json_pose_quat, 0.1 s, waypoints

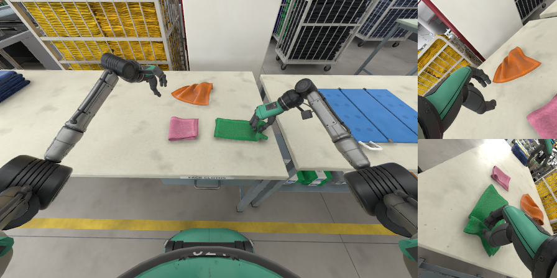R 552 -222 819, -1 1 -100, 8 100 1, 1, tips 18 43 120, 23 60 124, 6 58 124, -10 43 56, -22 42 51. L 678 208 939, 25 -5 -97, -95 17 -25, 42, tips 15 -18 124, 24 -75 125, 6 -75 125, -10 -40 66, -22 -39 59. Base. Head 0 45. Camera 137 0 1282, 61 0 -79, 0 -100 0
{"right": {"position": [0.552, -0.222, 0.819], "rotation": [0.004, -0.038, -0.999, -0.006], "gripper": 0.001, "thumb": [0.018, 0.043, 0.120], "index": [0.023, 0.060, 0.124], "middle": [0.006, 0.058, 0.124], "ring": [-0.010, 0.043, 0.056], "little": [-0.022, 0.042, 0.051]}, "left": {"position": [0.678, 0.208, 0.939], "rotation": [0.079, -0.636, 0.761, -0.100], "gripper": 0.042, "thumb": [0.015, -0.018, 0.124], "index": [0.024, -0.075, 0.125], "middle": [0.006, -0.075, 0.125], "ring": [-0.010, -0.040, 0.066], "little": [-0.022, -0.039, 0.059]}, "base": [0.000, 0.000, 0.000], "head": [0.001, 0.779]}

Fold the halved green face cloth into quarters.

{"right": {"position": [0.552, -0.220, 0.831], "rotation": [0.000, -0.045, -0.999, -0.007], "gripper": 0.000, "thumb": [0.019, 0.062, 0.111], "index": [0.021, 0.047, 0.119], "middle": [0.006, 0.046, 0.119], "ring": [-0.011, 0.042, 0.056], "little": [-0.021, 0.042, 0.051]}, "left": {"rotation": [0.077, -0.636, 0.762, -0.098], "middle": [0.006, -0.076, 0.126], "little": [-0.021, -0.040, 0.058]}, "head": [0.004, 0.767]}
